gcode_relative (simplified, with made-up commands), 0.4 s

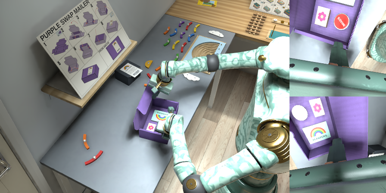R 580 -53 178, 31 0 -95, 95 1 31, 0. L 485 93 85, 27 -30 -92, -96 -8 -25, 0. Base. Camera 307 901 1272, 22 -63 -74, -95 -31 -1

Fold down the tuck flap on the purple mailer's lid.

T1 G91 G1 X-44.7 Y-12.2 Z42.8 A1.8 B1.1 C0.3 S0.0
T2 G91 G1 X18.0 Y34.8 Z70.5 A-3.2 B4.9 C-2.2 S36.0
